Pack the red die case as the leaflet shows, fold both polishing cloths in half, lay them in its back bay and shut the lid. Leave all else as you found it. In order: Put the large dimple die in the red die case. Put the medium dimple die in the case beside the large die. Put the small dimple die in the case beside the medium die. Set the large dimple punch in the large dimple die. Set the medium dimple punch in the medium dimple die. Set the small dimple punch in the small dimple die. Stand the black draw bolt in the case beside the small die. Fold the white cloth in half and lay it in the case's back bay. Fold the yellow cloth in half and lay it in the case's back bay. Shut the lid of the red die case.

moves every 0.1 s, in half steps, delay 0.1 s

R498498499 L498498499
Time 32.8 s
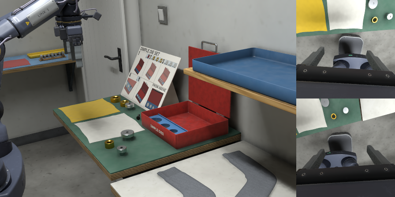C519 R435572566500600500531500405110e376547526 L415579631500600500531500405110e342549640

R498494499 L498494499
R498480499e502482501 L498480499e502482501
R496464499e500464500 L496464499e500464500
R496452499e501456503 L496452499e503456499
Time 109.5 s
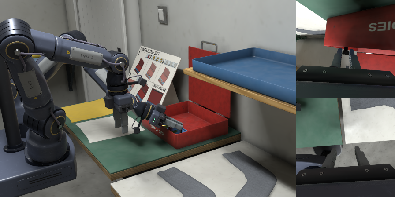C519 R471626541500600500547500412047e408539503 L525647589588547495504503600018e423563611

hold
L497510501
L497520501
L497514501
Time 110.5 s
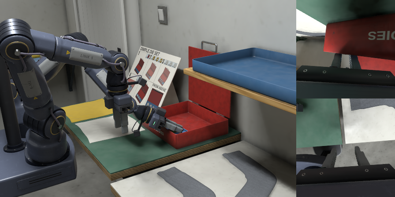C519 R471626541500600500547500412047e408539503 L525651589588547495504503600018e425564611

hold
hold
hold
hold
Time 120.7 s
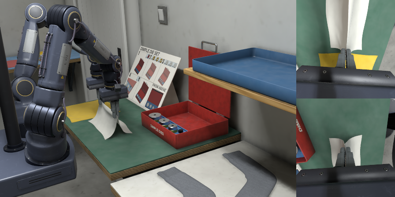C519 R458643619500600500409500460002e428534567 L438643666500600500409500459002e374540674

R532424478502498496500 L530422477502498496500
R550432465503498495500 L548432464503498495500
R571450451503498490500 L566450451505498491500
R583470444504498488500 L578470442506498489500
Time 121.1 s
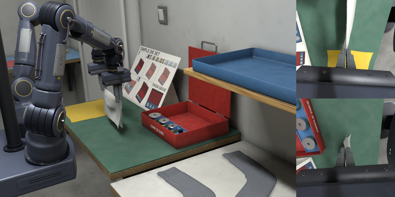C519 R465626615503600502409503459002e426531555 L444626661503600501409503459002e371537670

R590482441506496489500 L584482438507496488500
R592486437507496488500 L588486436505496487500
R588488440505498487500 L584488438505498487500
R592488442505498487500 L584488440507498488500
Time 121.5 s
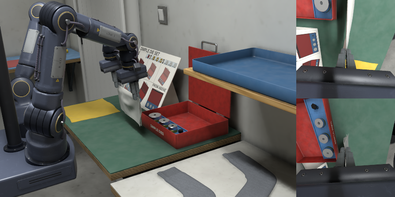C519 R485621602511599506411512457002e429531546 L463621648511599506411512457002e385539667

R596490447505496487500 L590488445507496486500
R600490456506496485500 L597490454506496485500
R602492477507498483500 L600494473506498485500
R606494497508498484500 L602498495507498483500
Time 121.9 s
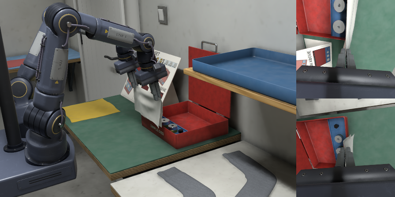C519 R506618591520597511413523455002e433532544 L483618636520597511413523455002e401544660

R606498517508498484500 L603500518508498481500
R600502532509500482500 L601502535509500482500
R597504544509500482500 L599504548509500482500
R593504551509500482500 L595506552509500482500
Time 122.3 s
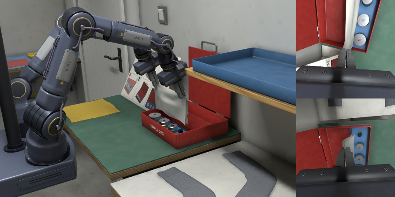C519 R530618593531594517417535456002e444537552 L506618638531594516417535456002e414552654

R592504553509500482500 L593506556509500482500
R592504553508500484500 L595506557509500482500
R590506552508500484500 L591508555508500484500
R585512549508500484500 L586512552508500484500
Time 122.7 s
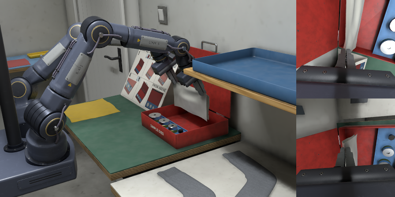C519 R551620604542588522422547459002e457547561 L527620649542588522422547459002e426563651

R562524537506500489500 L563524540507500488500
R535536523504500493500 L536536526
R510546512501500498500 L511546513
R493552501499500502500 L495554502499500502500
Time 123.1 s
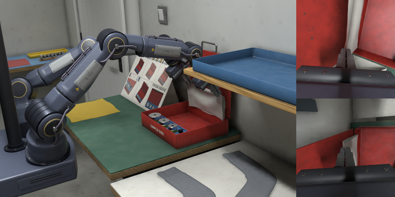C519 R566626612548584526426555461002e466558567 L542626657548584526426554460002e435578648

R478554491497502505500 L479554493497500505500
R467548485495500509500 L466548487495502509500e495498522
R462544482494500511500 L461544484494500511500
R462544482494500511500 L462544482494500511500
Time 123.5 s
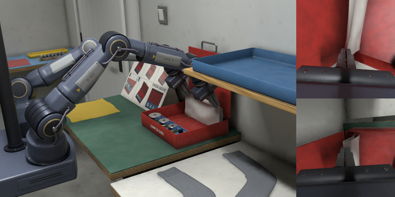C519 R562637610545586524424551460002e467559568 L539637656545586524424551460002e434578651

R462544482494500511500 L462544482494500511500
R462544482494500511500 L460546481494500511500
R464542483495500509500 L462544482493500510500
R463544480494500511500 L462544482493500510500
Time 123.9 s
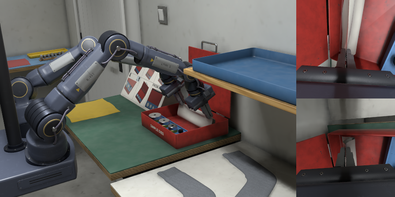C519 R554648606538590520420543458002e467559568 L531648652538590520420543458002e433577653

R461546480494500511500 L462544482494500511500
R462544482494500511500 L462544482494500511500
R465538484495500509500 L465540484495500509500
R473530488495500506500 L473530488496500507500
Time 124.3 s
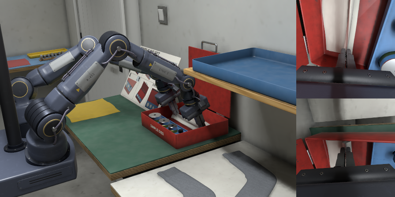C519 R547658602531594517417535456002e467559568 L523658647531594516417534456002e433577655

R484518492 L482516491
R495504497499500502500
hold
R497500501 L499500502
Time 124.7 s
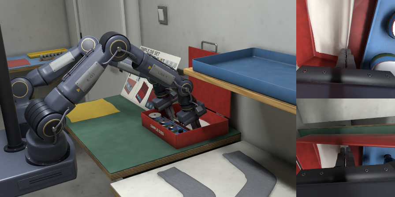C519 R543662600528595515416531456002e468560568 L519662645528595514416531455002e433577656

R497500501500500500513 L497500501500500500513
hold
L497498501
hold
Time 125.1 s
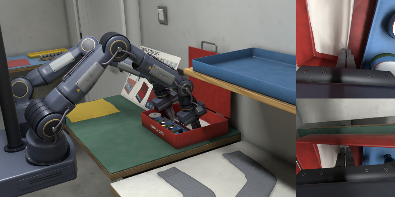C519 R543662600527595515416531456002e468560568 L520662646528595514416531455002e433577656

hold
hold
hold
hold
hold
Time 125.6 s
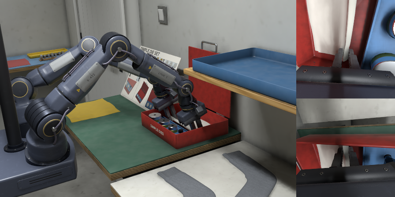C519 R543662600527595515416531456015e468560568 L520662646528595514416531455015e433577656

hold
R496498503 L497498501
hold
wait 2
R489496494 L488496496499500502500
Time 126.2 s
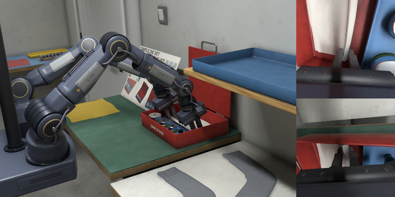C519 R543662601527595515416531456015e468560568 L520662646528595514416531455015e433577656

R479490489499500502500 L478492491
R476478490 L476480490499500502500
R480466492499500502500 L480468492
R483452493 L483450493
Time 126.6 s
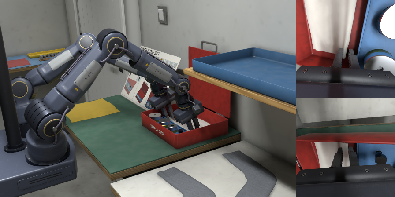C519 R539659599526595514416530456015e466557567 L516659644526596514416530455015e431574656

R484434492497500501500 L482436491499500502500
R476416490496500503500 L478418491498500504500
R467406494498500504521 L468406492498500504521
R450420510497500505500 L451418508497500505500e458458523
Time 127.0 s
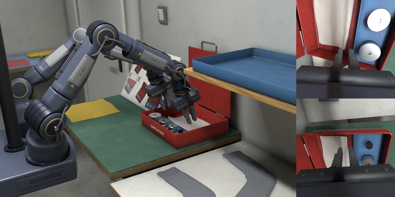C519 R535644597525596513415528455015e459549564 L512644642525596513415528455015e426566656

R434438531496500507500 L435436529496500507500
R424470550496500507500 L425470553496500507500
R416492564497500505500 L416494564497500505500
R415504568497500505500 L414506570497500505500
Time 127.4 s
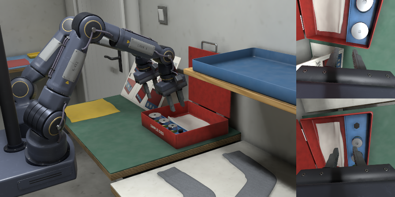C519 R521633605520597511414523455036e448542563 L497633650521597511414523455036e414556663

R414506570497500505500 L414506570497500505500
R414508570497500505500 L415506568497500505500
R414508570497500505500 L415506568497500505500
R415506568497500505500 L415508568496500507500
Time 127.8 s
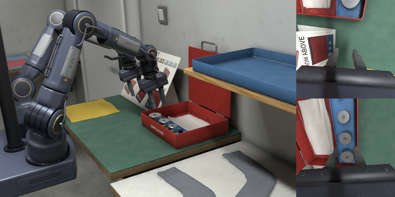C519 R502635620517598509413519454036e440540570 L479635665517598509413519454036e399549673

R415506568497500505500 L415508568498500508500
R416506569499500506500e477506535 L415506566499500506500
R415508568499500506500e478508538 L415506566497500505500
R417508567497500505500 L417506567497500505500
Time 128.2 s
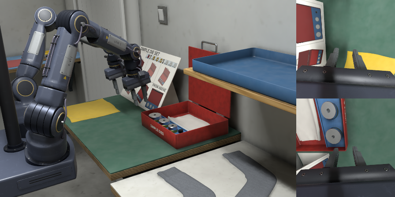C519 R483637636513599507412514454036e433540578 L460637681513599506412514454036e383545678

R417506567497500505500 L417506567497500505500
R417506567499500506500 L415506566497500505500
R415508566499500506500 L415506566499500506500
R415508566497500505500 L415506566498500508500
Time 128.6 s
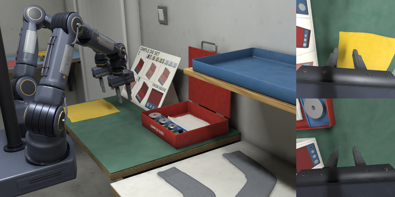C519 R465639651509600504412510454036e426542587 L441639696509599504412510454036e370543680

R415506566497500505500 L415506568496500507500
R418506565497500505500 L418506565497500505500
R416506564499500506500 L419506564499500506500
R415508568499500506500 L415508568499500506500
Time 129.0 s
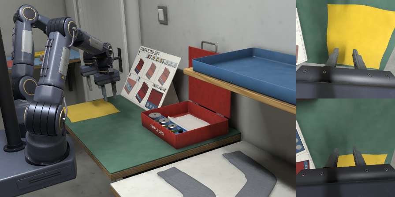C519 R446640666505600502411505454036e419548597 L423640711505600502411505454036e361541679

R418512565499500506500 L418512565497500505500
R426530558 L427530557
R443548544498500504500 L443548544500500504500
R465552527 L464550526
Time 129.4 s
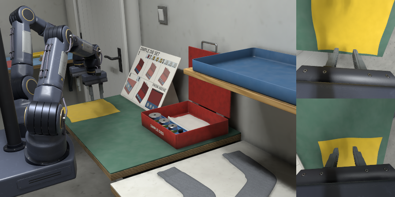C519 R429646680501600500411501454036e412556608 L406646725501600500411501454036e357542681

R489544508 L487540507
R498524499 L496524498
hold
R499498497
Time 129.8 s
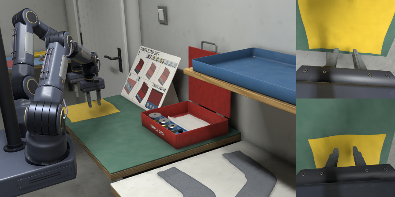C519 R427654683500600500411500454036e411563613 L403654727500600500411500454036e358546686

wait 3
R500498496 L500496496
R501498494
L502498496
hold
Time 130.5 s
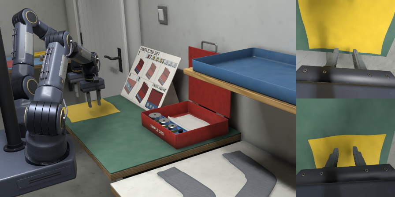C519 R427653682500600500411500454036e411562613 L403653727500600500411500454036e358546685

hold
hold
R500514496 L499512497
R502528492502502501500 L501526498500502500500
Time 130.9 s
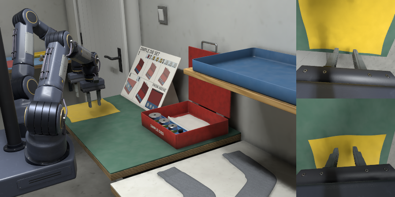C519 R427654682500600500411500454036e411562613 L404654727500600500411500454036e358546686

R500538491 L501536498
R499538493500502500500 L503538499500502500500e507522526
R499534493500502500500 L501532498500502500500
R500524496 L501524498
